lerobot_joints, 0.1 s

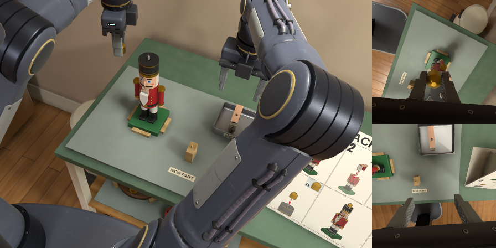R joints 8 19 14 86 -25 78 19, 474 -269 314, 0 0 -100, -14 -99 0, 72. L joints -55 53 -59 66 23 85 105, 525 36 322, -1 1 -100, 99 17 -1, 25. Torso joints 518. Base. Camera -113 -226 898, 61 7 -79, 21 -97 8
{"right_j1.pos": 8.4, "right_j2.pos": 19.4, "right_j3.pos": 14.1, "right_j4.pos": 86.0, "right_j5.pos": -25.2, "right_j6.pos": 78.1, "right_j7.pos": 19.0, "right_grip.pos": 65, "left_j1.pos": -55.0, "left_j2.pos": 52.8, "left_j3.pos": -59.1, "left_j4.pos": 65.6, "left_j5.pos": 23.1, "left_j6.pos": 84.7, "left_j7.pos": 104.9, "left_grip.pos": 23, "t1.pos": 517.6, "forward.pos": 0.0, "left.pos": 0.0, "turn_left.pos": 0.0}

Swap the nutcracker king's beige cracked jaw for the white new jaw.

{"right_j1.pos": 8.4, "right_j2.pos": 19.5, "right_j3.pos": 14.1, "right_j4.pos": 86.0, "right_j5.pos": -25.2, "right_j6.pos": 78.1, "right_j7.pos": 19.1, "right_grip.pos": 65, "left_j1.pos": -54.3, "left_j2.pos": 59.1, "left_j3.pos": -62.6, "left_j4.pos": 58.2, "left_j5.pos": 29.7, "left_j6.pos": 88.2, "left_j7.pos": 132.7, "left_grip.pos": 0, "t1.pos": 517.6, "forward.pos": 0.0, "left.pos": 0.1, "turn_left.pos": 0.0}
